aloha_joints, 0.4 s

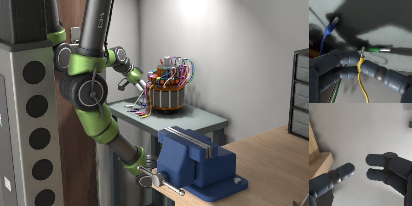R joints 4 -22 62 -141 -57 66, 391 -283 -1, 100 7 0, -7 100 1, 14, tips 0 -16 130, 12 15 131, -12 15 131. L joints 22 -3 87 18 -41 -140, 549 288 22, 42 -54 -73, 61 76 -22, 0, tips 0 8 128, 12 -9 130, -12 -9 130. Torso joints 665. Base. Camera -619 -1354 672, 55 77 -32, 81 -59 -1
[0.386, -0.044, 1.516, 0.314, -0.716, -2.445, 0.00, 0.000, 0.008, 0.128, 0.012, -0.009, 0.130, -0.012, -0.009, 0.130, 0.077, -0.389, 1.084, -2.461, -0.991, 1.159, 0.11, 0.000, -0.016, 0.130, 0.012, 0.015, 0.131, -0.012, 0.015, 0.131, 0.665, 0.000, 0.000, 0.000]

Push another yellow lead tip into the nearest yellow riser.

[0.350, -0.102, 1.569, 0.173, -0.590, -2.350, 0.00, 0.000, -0.003, 0.120, 0.012, 0.001, 0.124, -0.012, 0.001, 0.125, 0.079, -0.389, 1.084, -2.463, -0.991, 1.160, 0.11, 0.000, -0.016, 0.130, 0.012, 0.015, 0.131, -0.012, 0.015, 0.131, 0.665, 0.000, 0.000, 0.000]
